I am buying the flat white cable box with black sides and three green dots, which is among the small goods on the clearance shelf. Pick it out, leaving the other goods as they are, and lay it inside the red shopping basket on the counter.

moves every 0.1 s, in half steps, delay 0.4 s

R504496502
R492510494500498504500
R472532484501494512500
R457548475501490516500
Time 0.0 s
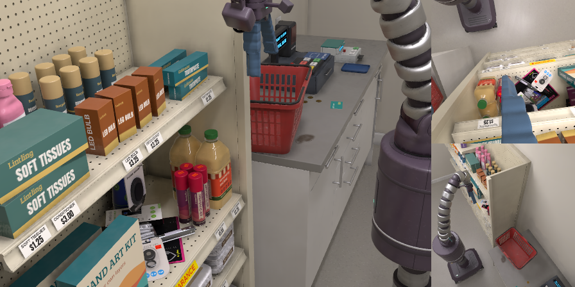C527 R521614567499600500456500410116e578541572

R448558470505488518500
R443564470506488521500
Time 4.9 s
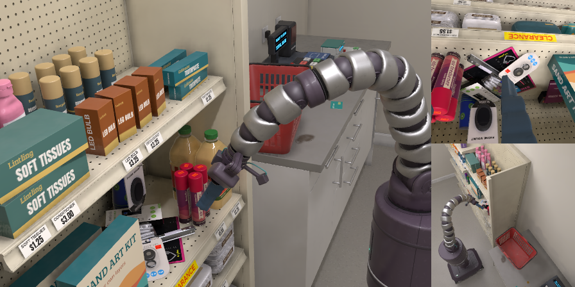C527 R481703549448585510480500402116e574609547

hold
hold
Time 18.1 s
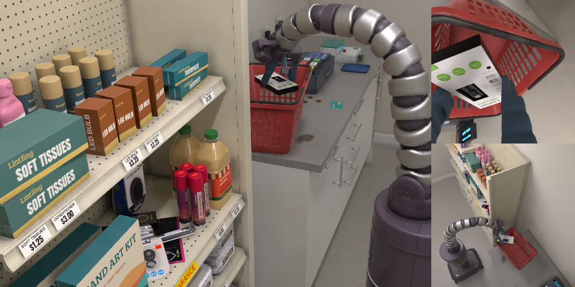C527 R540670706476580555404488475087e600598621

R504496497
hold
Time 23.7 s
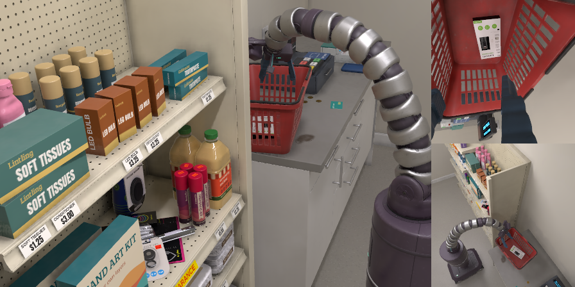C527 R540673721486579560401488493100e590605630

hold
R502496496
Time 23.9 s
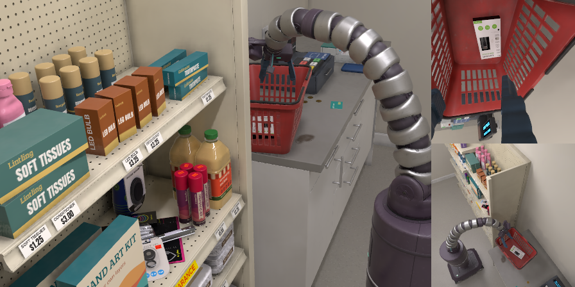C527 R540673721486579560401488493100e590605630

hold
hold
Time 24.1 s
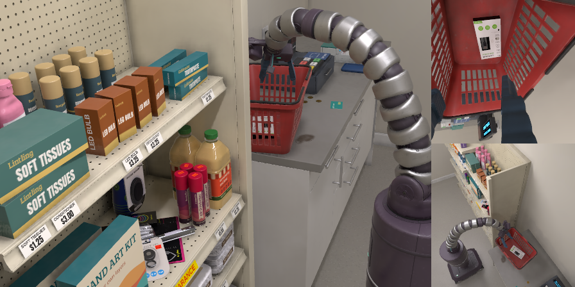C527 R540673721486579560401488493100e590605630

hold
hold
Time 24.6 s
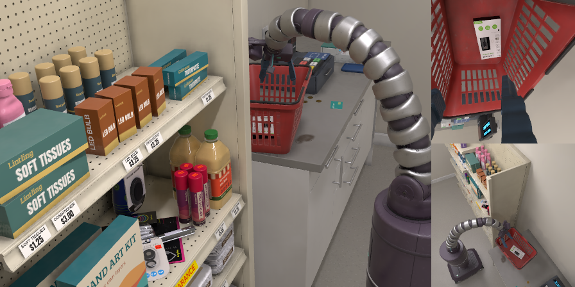C527 R540673721486579560401488493100e590605630

done
